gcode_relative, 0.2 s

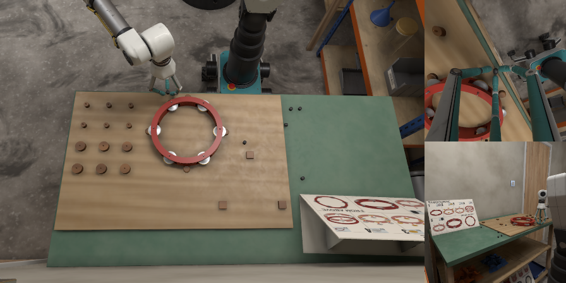R 353 -351 28, 0 0 -100, -54 84 0, 19, tips 0 -16 199, 14 8 200, -14 8 200. Base. Camera 900 -238 1020, -33 5 -94, 0 100 6

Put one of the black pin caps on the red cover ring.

G91 G1 X0.4 Y0.2 Z-0.8 A0.0 B0.0 C0.0 S18.7
